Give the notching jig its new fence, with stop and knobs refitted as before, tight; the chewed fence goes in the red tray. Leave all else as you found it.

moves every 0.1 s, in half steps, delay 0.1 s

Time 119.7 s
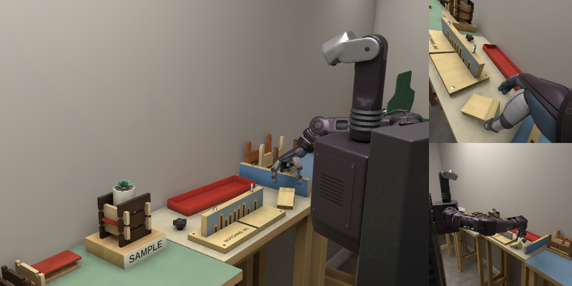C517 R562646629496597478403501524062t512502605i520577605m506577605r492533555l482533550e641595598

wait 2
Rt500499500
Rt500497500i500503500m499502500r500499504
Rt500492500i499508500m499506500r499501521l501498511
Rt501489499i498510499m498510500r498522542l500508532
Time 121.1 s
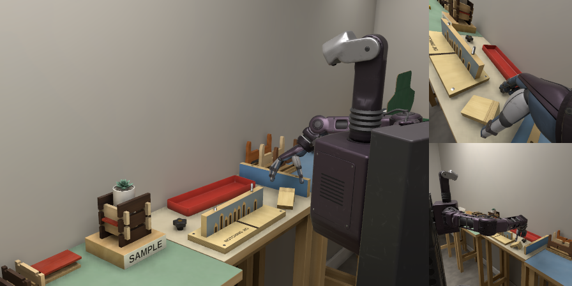C517 R560645627495597477403501525068t513499605i518579605m503580606r490579602l476579590e640594598

R435472435493510507500t499511500i500489500m500489500r500489500l500490502
R424468426491512508500t499511500i500487500m500488500r500488500l500491501e476466507
R418466420491514511500t500506500i500495500m500489500r500493500l500490500e470462508
R418466420489514509500t500504500i500495500m500495500r500495500l500500499e467464508
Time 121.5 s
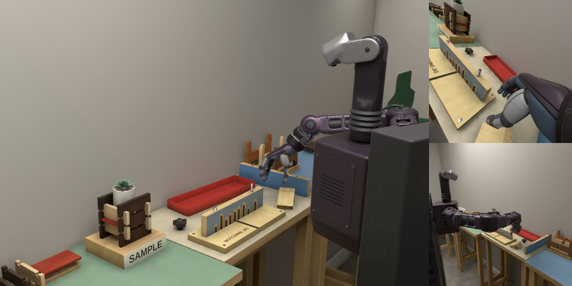C517 R548640616490596473405499532044t512511605i518567605m503569605r490568602l477569593e638591599

R419466419489514509500i500498500m500500499l500498499e458468509
R419468419491514508500t500508499i500495500m500499500
R418466420492514510500t500502500i500499500
R421480421489514509500t501509499i500495500m500495500
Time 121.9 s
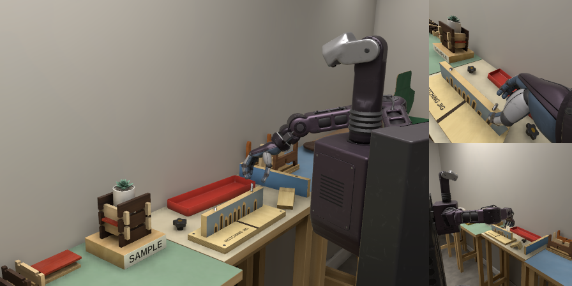C517 R530633599480593469409494542034t512517604i518563605m503565605r490565602l477566591e626582601

R427504426489514509500t500497500i500501500m500499500
R443528444493510507500t500497500
R466540467496506505500
R486538486
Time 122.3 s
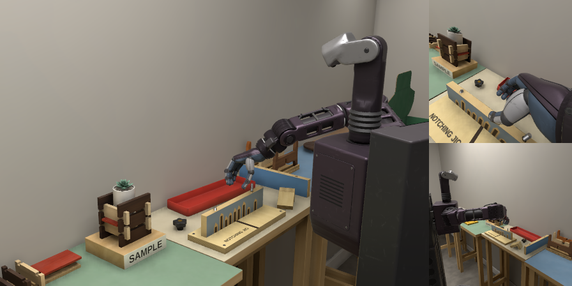C517 R518637588473590466413493548036t513515604i518564605m503564605r490565602l477566591e615584602

R497524495
R501510497
hold
hold
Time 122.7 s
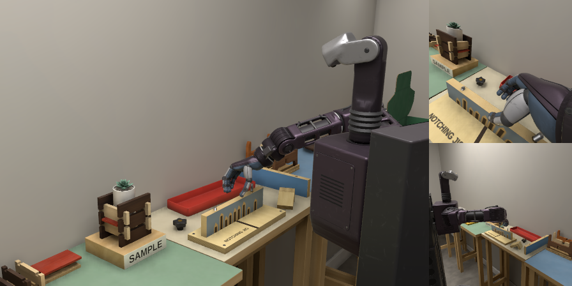C517 R518640587473590466413492549036t512515604i518564605m503564605r490565602l477566591e614587603

R499500498
hold
R499502498
R501514497
R501530497
R499540498e494522502
R499542498t500505500i500495500m500495500r500495500l500494500
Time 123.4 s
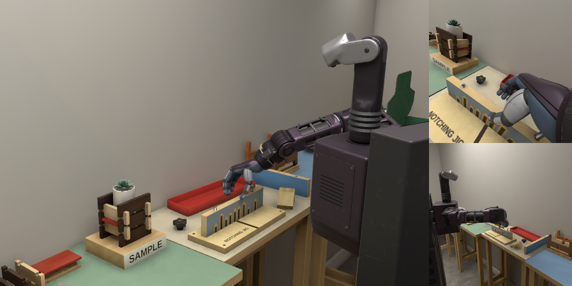C517 R518644587473590466413492548037t512515604i518564605m503564605r490565602l477566591e614590603

R499534498
R501524497i500495500m500495500r500495500l500494500
R501512497t500504500i500495500m500495500r500495500l500495500
Ri500495500m500495500r500495500l500495500
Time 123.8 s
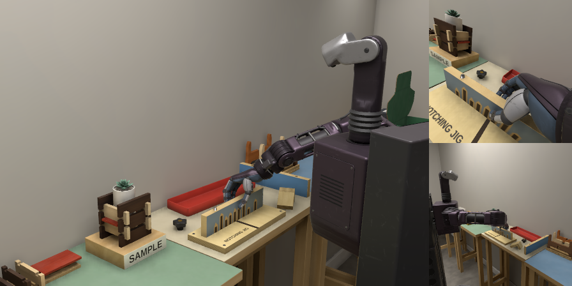C517 R518650587473590465413492548027t513519604i518559605m503559605r490559602l477559591e613594603

Rt500504500i500495500m500495500r500495500l500495500
Rt500504500i500495500m500495500r500495500l500495500
Rt500499500i500495500m500495500r500495500l500495500
Rt500499500m500495500r500495500l500495500
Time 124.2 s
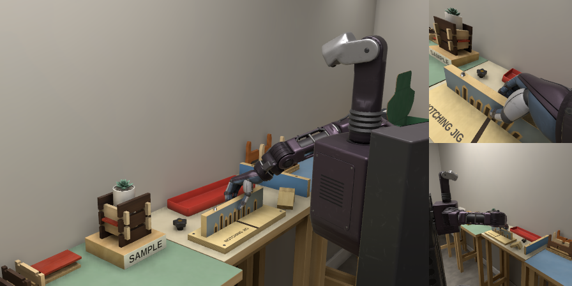C517 R518651587473590466413492549018t513522605i518553606m503552605r490553602l476553591e614594603

Ri500500499m500495500r500494500l500495500
Rm500495500r500494500l501495500
Rt500506499i500496499m500499499r500495500
Rt501515496i500491498m500497498
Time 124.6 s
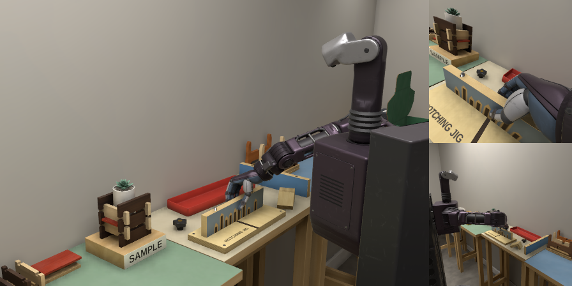C517 R518650587473590466413492549017t513520605i518552605m503549606r490546603l477547592e614594603

Rt502522493i499488497m501495497r500496498
Rt502524492i499488496m501494497r500495498
Ri499487495m500493497
hold
Rr501495498
Rm501494497
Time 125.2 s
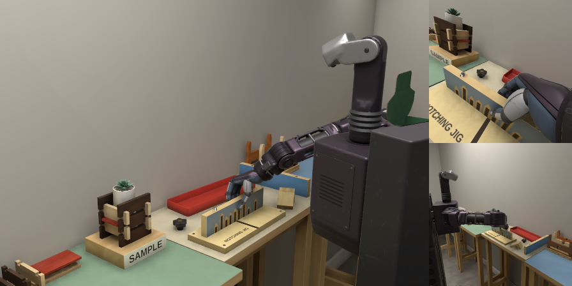C517 R518650587473590466413492548014t513523604i518550605m503548605r489546603l477546591e614594603

hold
R499492498
R498480497
R499462496
R499448496
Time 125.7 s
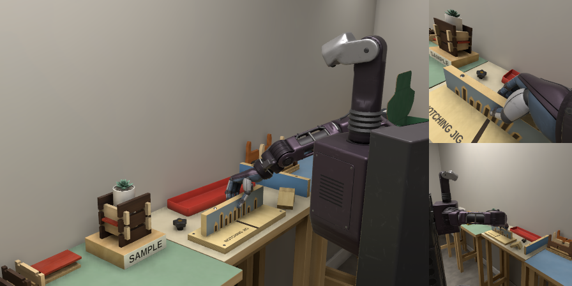C517 R518647587473590466413492548014t513523604i518550605m504548605r489545603l477546591e614592603

R501436497
R501434497e506448494
R501434497
R499436496
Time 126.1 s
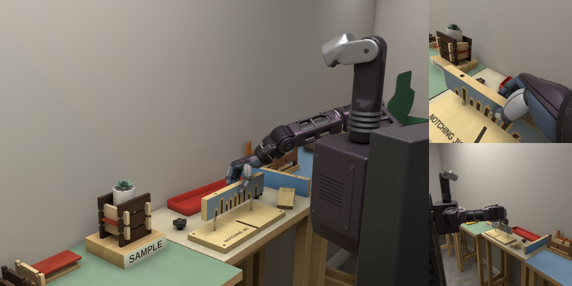C517 R518637587473590466413492549014t513523604i518550605m504548605r489545603l477546591e615585603

R501440497
R501448497
R499460498
R498474497t500523492m500495498r501495498
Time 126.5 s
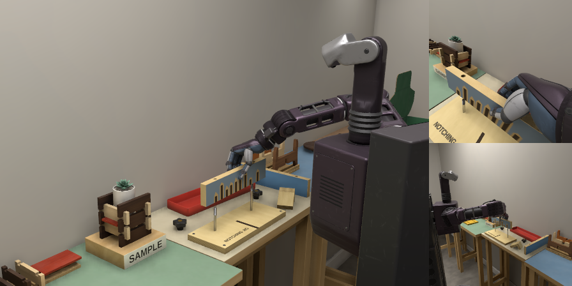C517 R518625587473590466413492549014t513523605i518550605m504548605r489545603l477546591e616577601

R499488498
hold
hold
hold
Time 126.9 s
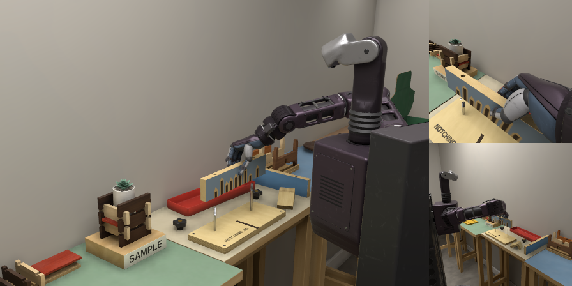C517 R518624587473590466413492549014t513523605i517550605m503548605r489545603l477546591e616577601

R494496513500502500500t500522493
R487496535t499520493i500489496m500496498
R481514565500502500500t499519494r501496498
R475536589498504501500t499518495e477534508
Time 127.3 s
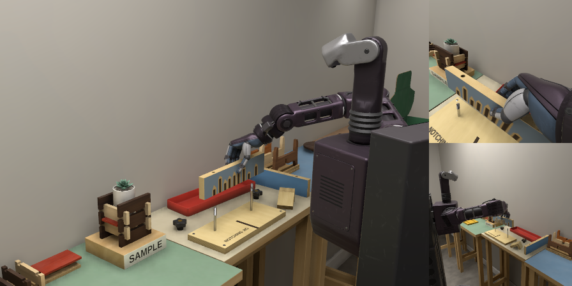C517 R516624594472590466413492549014t513522605i518550605m503548605r489545603l477546591e615578601

R472550603i499490497m501497499e471550510
R471552604501504502500t499517495e462556508
R471552604501504502500i499491497r500497498e456566506
R471552604501504502500m500497499e443568502
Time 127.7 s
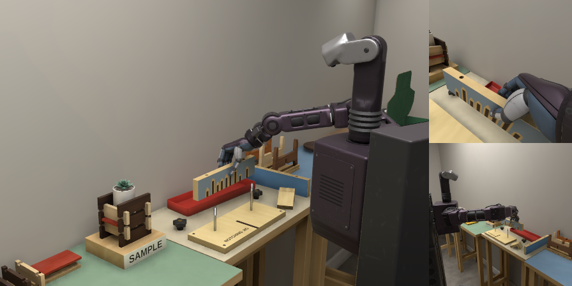C517 R510635615471589465415492551014t512522605i518550606m504548605r490545602l477546591e608589603

R471552604500506500500e433568494
R471554601e418566485
R477558578501504502500e425562481
R486562551e433556480
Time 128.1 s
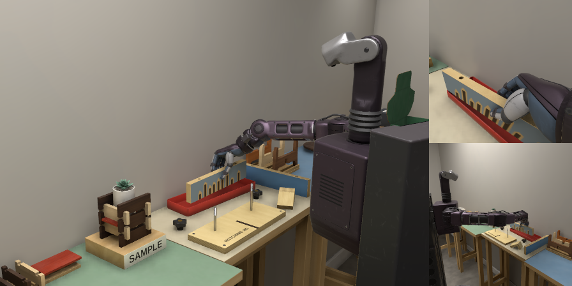C517 R505644633470589465416493553014t512522605i518550606m503548605r489546602l477546591e597599602

R494550523e460538483
R497534507t500512497i499493498m500498499r501497499e481520489
R499514498t500504499i500498499m500499499r500499500
R499504496t500499500i500501500m500501500r500501500l500501500
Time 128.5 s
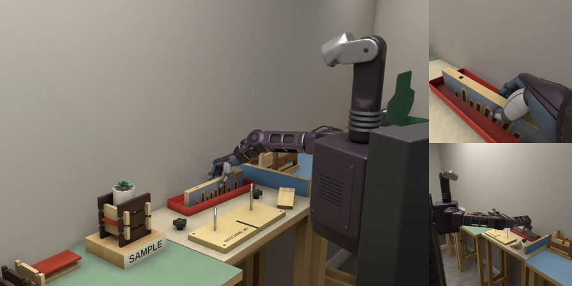C517 R504654638469589466416492554015t512522605i518550606m503549605r489546603l477546591e588608598

Rt500497500i500503500m500503500r500503500l500504500
Rt500495500i500505500m500505500r500505500l500506500
Rt500491500i500512500m500513500r500513499l499513501
Rt500496500i500509500m500510500r500510499
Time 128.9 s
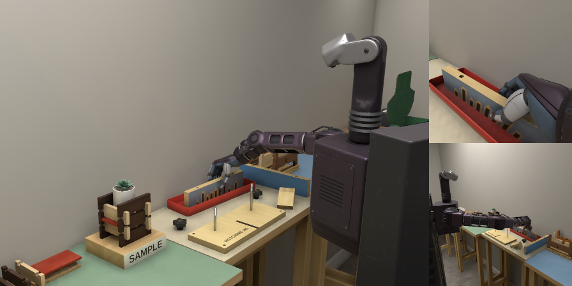C517 R504654638469589466416492554027t512516605i518556606m503555605r489552602l477553592e588608598

Rt501500500r500509500l500509500
Rr500505500l501506499
Rt500502500
Ri500499500l500502500
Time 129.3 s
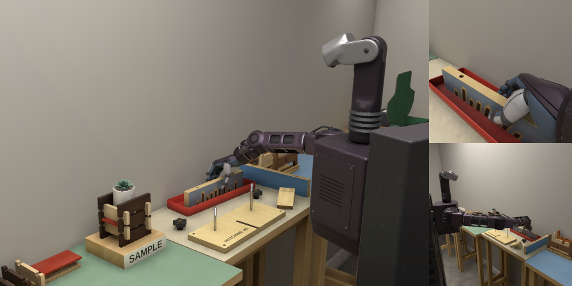C517 R504654638469589466416492554033t513516605i518562606m503561605r489562602l477563592e588608598

Rt500501500
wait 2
R499474498
R502450499500502500500t500498500i500503500m500503500r500502500l500503500
R516440506500514500500
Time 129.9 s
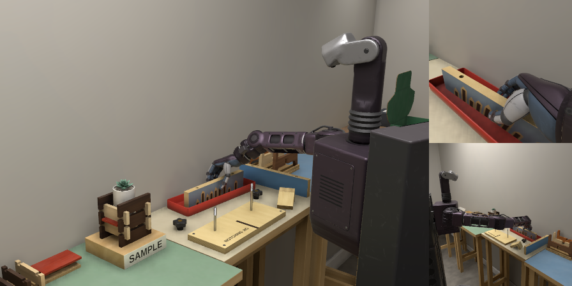C517 R504653638469589466416492554032t513517605i518561606m503561605r489562602l477563592e588607599

R531452513498526501500
R541470518497536502500
R546488518498538504500t500499500
R547496519498540504500
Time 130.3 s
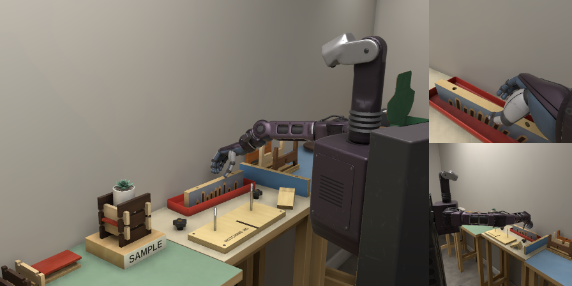C517 R510643641463588472428492569036t512515605i518564606m503564605r489564602l477566592e601598602

R547498519498540504500
R547496519497542502500e532440501
R546496518498542501500e525442498
R547496519498542501500e525460498
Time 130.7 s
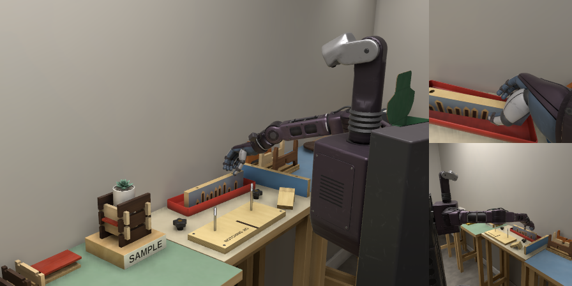C517 R519643646454587482450491586037t512515605i518564606m503564605r489564602l477566592e609587603

R545498520498542504500
R546498522498542504500
R545496520498542504500
R544496519499540503500
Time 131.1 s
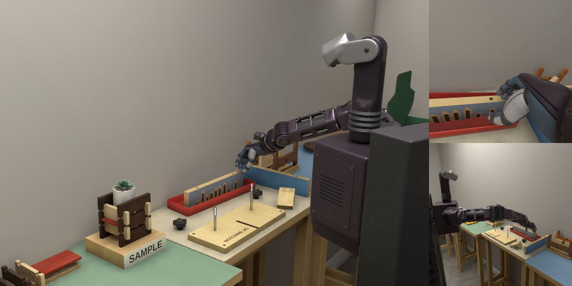C517 R529643651449586495476492597037t512515605i518564606m503564605r489564602l477566592e615587603

R545496520499542503500
R545496520499542503500
R542498520497542502500e513502498
R545498520497540502500e509496499
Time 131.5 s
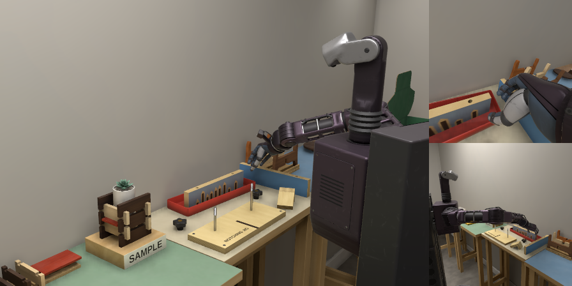C517 R538642655448585509504492600037t512515605i518564606m503564605r489564602l477566592e620589602

R542496520498540501500
R545496520499542503500
R544498519499542503500
R544498519499540503500
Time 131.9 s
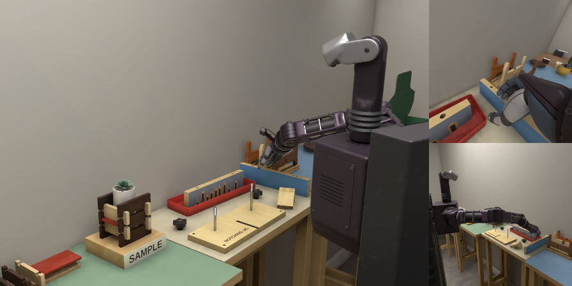C517 R547642660451584522532494595037t512515605i518564606m503564605r489564602l477566592e621589602

R541498518498538501500
R533504517498532501500
R522512512498522501500e493500500
R511514505500512500500
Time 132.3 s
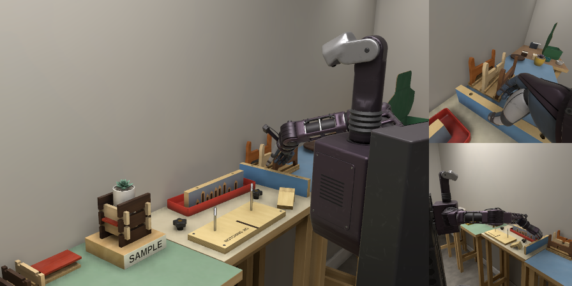C517 R554642664456584531552496585037t512515605i518564606m503564605r489564602l477566592e620589602

R504510499
hold
hold
hold
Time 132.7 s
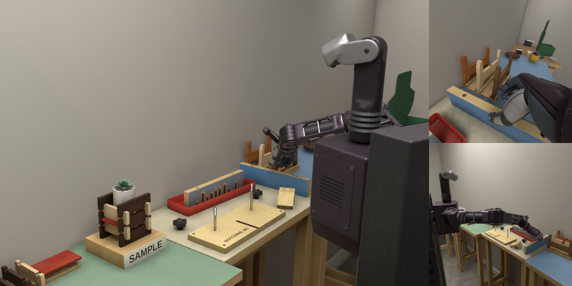C517 R555644665457584534556496582037t512515605i518564606m503564605r489564602l477566592e619590603

R501514497
R501530497
R501542497500502500500
R499542498t500506500i500494500m500495500r500495500l500496500
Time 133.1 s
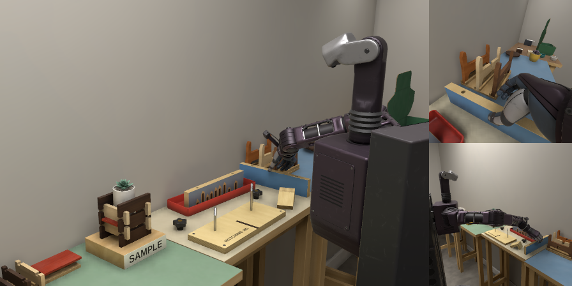C517 R556650665457584534557496582037t512515605i518564606m503564605r489564602l477566592e618592603

R499534498
R499522496t500506500i500493500m500495500l500496500
R499510496t500505500i500493500m500495500r500495500l500495500
Rt500505500i500493500m500495500
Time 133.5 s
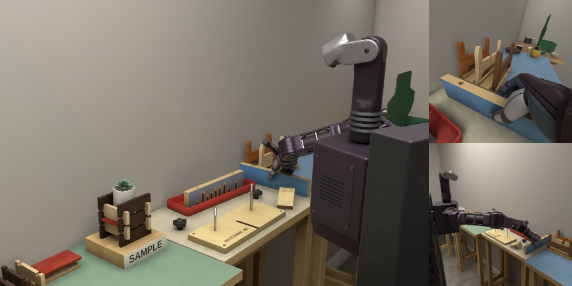C517 R556655665457584534557496582023t513521605i518556606m503558605r489558602l477561592e618596603

Rt500502500i500493500m500495500r500496500l500495500
Rt500499500i500493500m500494500r500495500l500495500
Ri500498499m500494499l500494500
Rm500494500r500495500l500494500
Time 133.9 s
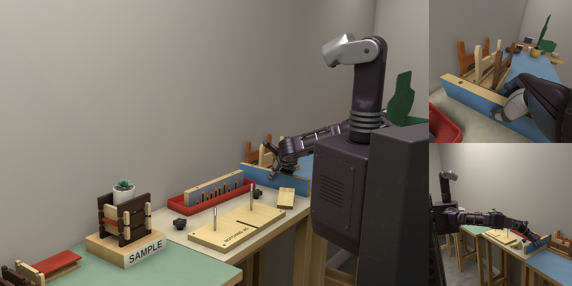C517 R556655665458584534557496582018t513521605i518551607m503552606r489553602l476555592e617596603

Rm500495500r500495500l500494500
Rt500504499i500498500m500501500r500493500l500493500
Rt500509498i500496499m500500499
Rt501514497i499494498m500499498r501497500
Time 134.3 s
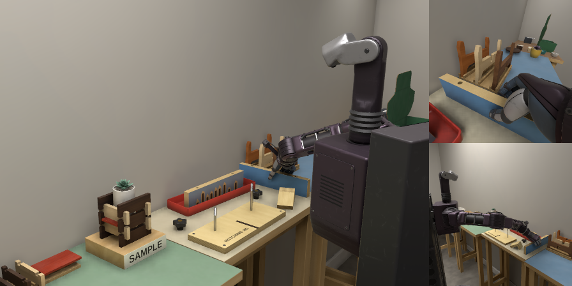C517 R556655665458584534557496582016t513521605i518550606m503550605r489547603l476547592e617596603

Rt501515496i499493498m500497499
Rr501497499
Ri500493498
Rl501499499
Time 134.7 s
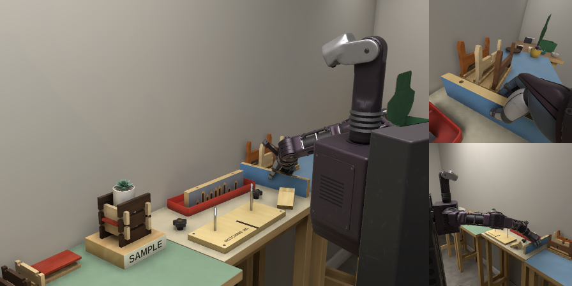C517 R556655665457584534557496582014t513522605i517550606m503549605r489547603l476546592e617596603

hold
hold
R501488497
R501474497
R499452498e504472499
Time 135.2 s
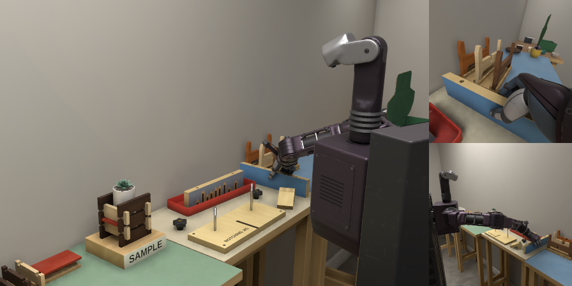C517 R556654665458584534557496582015t513522605i518550606m503549605r489547603l477546591e618595603

R498438497
R499440496
R501452497t499513496r500496498l500501500
R502470499
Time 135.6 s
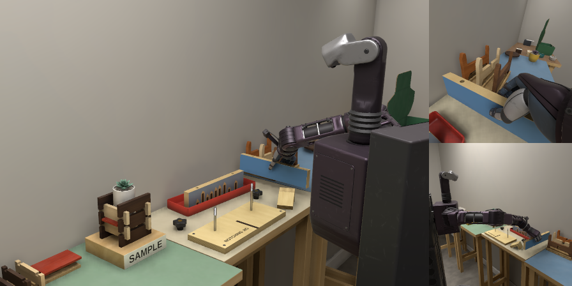C517 R556644665458584534557496582015t513522605i518550606m503549605r489547603l477546591e620589603

R499484498
hold
R498496497
hold
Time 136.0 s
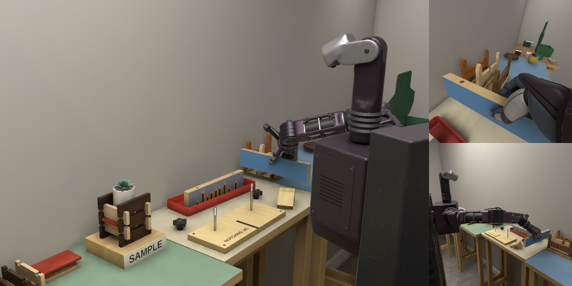C517 R556641665458584534557496582015t513522604i518550606m503549605r489546602l477547591e620588602

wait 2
R498476489500496500500
R493456478500488500500
R482450459503476501500e527472494
R473464441503466501500
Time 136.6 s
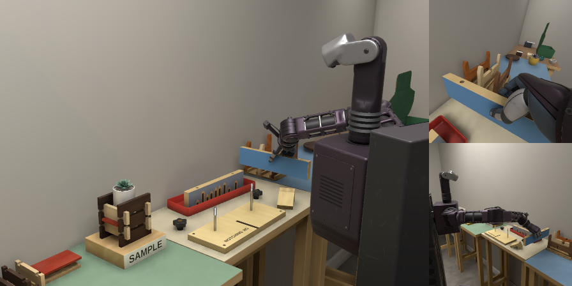C517 R555638664456584532554496584015t513522604i518550606m503549605r489546602l477547591e621587602

R468474430501462502500
R467482428500460500500
R467482428500458500500
R467482428500458500500e520492494
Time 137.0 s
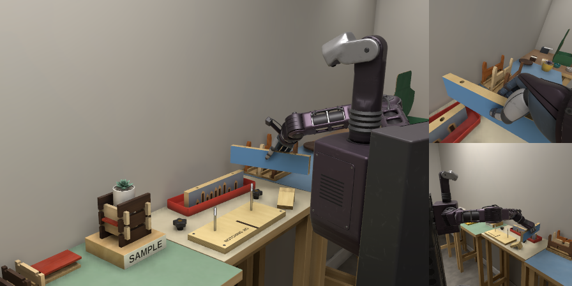C517 R548632650449584520529495595015t513522604i518550606m503549605r489546602l477547591e628583600

R465480430501458502500t498513497i500492497e517488493
R465482430501458502500e516490494
R465482430501458502500e511490495
R467482428500458500500
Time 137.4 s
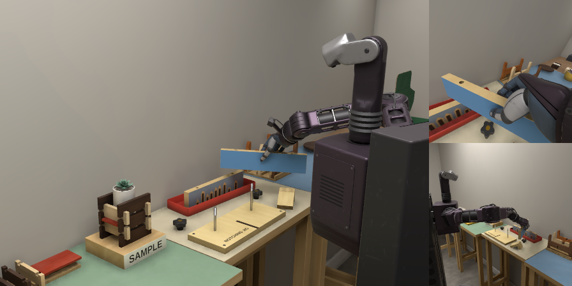C517 R541629636445583505501494600015t512521605i518549605m503549605r489547602l477547591e631581599

R467482428502458499500
R465482430502460499500
R463482431501460502500
R464482432501460502500t501514497i499494498e492482498
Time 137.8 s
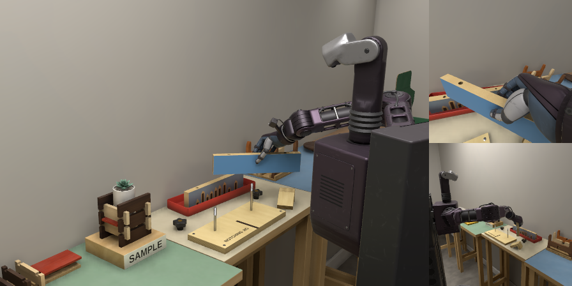C517 R534626622446583491473493596015t512521605i518549605m503549605r489547602l477547591e631580599

R466482431501458502500
R465482430500458500500
R464482428500458500500
R465482430502460499500
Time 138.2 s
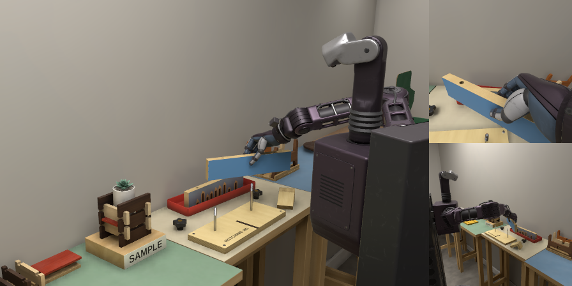C517 R527623608450583476447493585015t512522605i517549605m503549605r489546602l477547591e628576599

R465482430503460501500
R463484431501460502500e467474498
R462492429501458502500
R466504434500462500500
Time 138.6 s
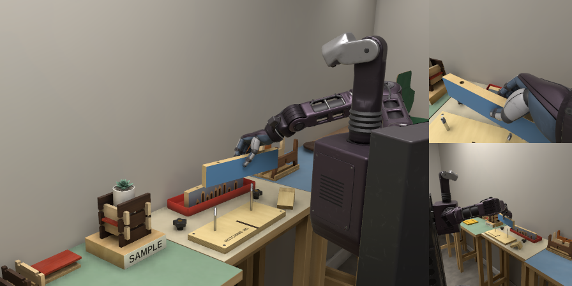C517 R520620594458583464426492567015t512522605i517549605m503549605r489546602l477547591e621571599

R478524452500472500500
R489538476500486500500
R496534491
R499518496
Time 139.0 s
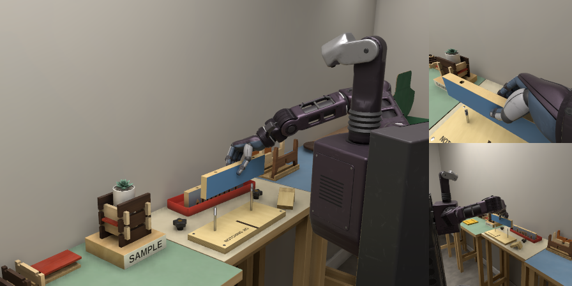C517 R516624586464583458416491554015t512522605i517549605m503549605r489546602l477547591e617573600

R499506496
hold
hold
hold
